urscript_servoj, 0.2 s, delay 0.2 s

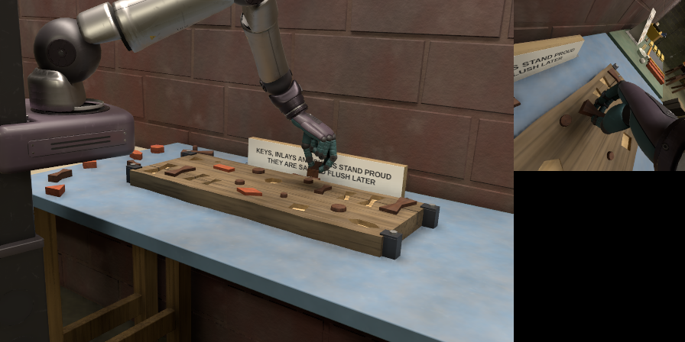R joints 37 67 49 88 80 -64 -63, 622 -137 99, 0 1 -100, 45 -89 -1, 8, tips 15 34 124, 23 57 126, 6 57 125, -10 43 55, -22 42 51. Torso joints 811. Base. Camera -400 -976 444, 67 69 -27, 72 -69 3
servoj([0.6463, 1.1624, 0.8542, 1.5407, 1.3919, -1.1233, -1.0999])
rq_move(234)
set_thumb([0.015, 0.034, 0.124])
set_index([0.023, 0.057, 0.126])
set_middle([0.006, 0.057, 0.125])
set_ring([-0.010, 0.043, 0.055])
set_little([-0.022, 0.042, 0.051])
set_torso([0.811])
set_base([0.000, 0.000, 0.0000])

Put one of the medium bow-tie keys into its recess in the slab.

servoj([0.7091, 1.2132, 0.8282, 1.3617, 1.4469, -1.1279, -1.1854])
rq_move(255)
set_thumb([0.019, 0.056, 0.115])
set_index([0.021, 0.045, 0.121])
set_middle([0.006, 0.049, 0.121])
set_little([-0.021, 0.042, 0.051])
set_torso([0.812])
